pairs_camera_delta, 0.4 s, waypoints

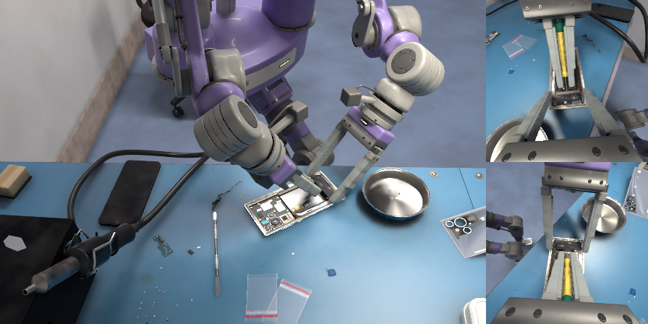R 117 42 765, 58 36 73, 45 60 -66, 11. L 144 37 780, -54 77 33, -45 -60 66, 66. Camera 1365, -7 -71 -70

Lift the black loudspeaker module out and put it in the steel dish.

R: position x=+2 y=+4 z=+5 rotation rx=-0.1 ry=-0.5 rz=+0.5 grip=-11 | L: position x=+0 y=+0 z=+0 rotation rx=+0.1 ry=+0.1 rz=-0.1 grip=-5
